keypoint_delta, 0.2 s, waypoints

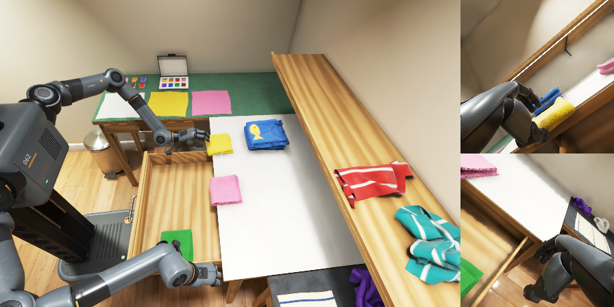R -56 917 175, -17 99 -2, 98 17 13, 55, tips 17 11 123, 27 82 125, 6 83 124, -16 82 121. L -96 886 807, 78 62 11, -62 78 -9, 43, tips 17 -17 123, 26 -76 124, 6 -76 124, -13 -40 67. Base. Camera 1721, 4 77 64, 100 -5 0

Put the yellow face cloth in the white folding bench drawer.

R500500500504501500496499499t500500500i500500500m500500500r500501501 L501501500497504500503497501t500502500i500499500m500499500r500500500 B500500500
